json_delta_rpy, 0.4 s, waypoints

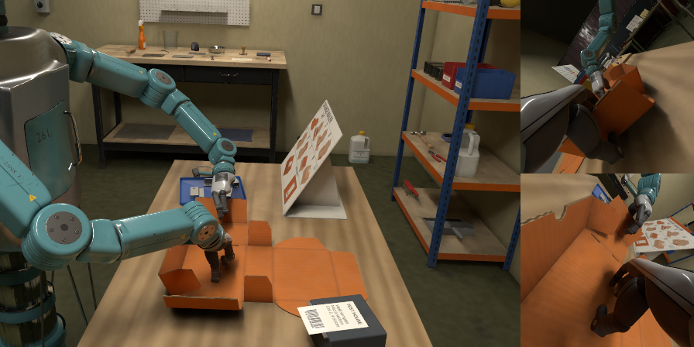R 512 -27 -1, 18 -1 -98, 25 97 4, 26, tips 16 19 106, 16 76 107, 6 43 74. L 492 153 42, 14 -40 -90, -4 91 -41, 27, tips 16 -17 107, 16 -76 108, 6 -43 74. Base. Camera 596 -995 657, 0 93 -38, 100 2 4

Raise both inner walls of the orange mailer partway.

{"right": {"position": {"x": -1.3, "y": -0.5, "z": -12.7}, "rotation": {"roll": 0.5, "pitch": 0.2, "yaw": 0.2}, "grip": 0.28, "thumb": {"thumb_x": 0.0, "thumb_y": -0.9, "thumb_z": 0.9}, "index": {"index_x": -0.2, "index_y": 0.2, "index_z": 0.7}, "middle": {"middle_x": 0.0, "middle_y": 0.7, "middle_z": 0.0}}, "left": {"position": {"x": 2.7, "y": -31.0, "z": 27.3}, "rotation": {"roll": 10.5, "pitch": 1.0, "yaw": 1.3}, "grip": 0.27, "thumb": {"thumb_x": 0.8, "thumb_y": -1.3, "thumb_z": -0.1}, "index": {"index_x": -0.2, "index_y": 0.3, "index_z": 0.0}, "middle": {"middle_x": 0.0, "middle_y": -0.2, "middle_z": -0.3}}, "base": {"forward": 0.0, "left": 0.1, "turn_left": 0.0}}
